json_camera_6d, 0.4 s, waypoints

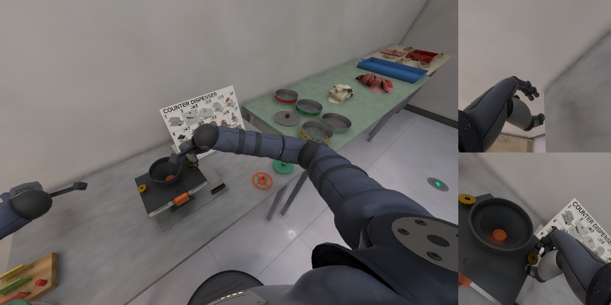R -148 42 632, -1 68 73, -71 -52 47, 17, tips 17 24 124, 15 66 125, 7 45 69, -10 41 61, -21 41 56. L -638 172 538, -49 64 59, 66 72 -22, 38, tips 15 -20 124, 24 -73 126, 6 -73 125, -10 -40 66, -21 -39 60. Base. Head -21 47. Camera 662, 0 -68 -73
{"right": {"position": [-0.148, 0.042, 0.632], "rotation": [-0.701, 0.520, -0.488, -0.713, -0.519, 0.472], "gripper": 0.017, "thumb": [0.017, 0.024, 0.124], "index": [0.015, 0.066, 0.125], "middle": [0.007, 0.045, 0.069], "ring": [-0.010, 0.041, 0.061], "little": [-0.021, 0.041, 0.056]}, "left": {"position": [-0.638, 0.172, 0.538], "rotation": [0.565, -0.280, 0.776, 0.662, 0.716, -0.223], "gripper": 0.038, "thumb": [0.015, -0.020, 0.124], "index": [0.024, -0.073, 0.126], "middle": [0.006, -0.073, 0.125], "ring": [-0.010, -0.040, 0.066], "little": [-0.021, -0.039, 0.060]}, "base": [0.000, 0.000, 0.000], "head": [-0.362, 0.818]}

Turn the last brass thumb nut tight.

{"right": {"position": [-0.148, 0.042, 0.631], "rotation": [-0.702, 0.520, -0.487, -0.712, -0.519, 0.472], "gripper": 0.009, "thumb": [-0.002, 0.031, 0.124], "index": [0.032, 0.061, 0.126], "middle": [0.007, 0.045, 0.069], "ring": [-0.010, 0.041, 0.061], "little": [-0.021, 0.041, 0.056]}, "left": {"position": [-0.638, 0.173, 0.538], "rotation": [0.565, -0.280, 0.776, 0.662, 0.716, -0.223], "gripper": 0.038, "thumb": [0.016, -0.020, 0.124], "index": [0.024, -0.073, 0.126], "middle": [0.007, -0.073, 0.125], "ring": [-0.010, -0.040, 0.065], "little": [-0.021, -0.039, 0.060]}, "base": [0.000, 0.000, 0.000], "head": [-0.362, 0.818]}
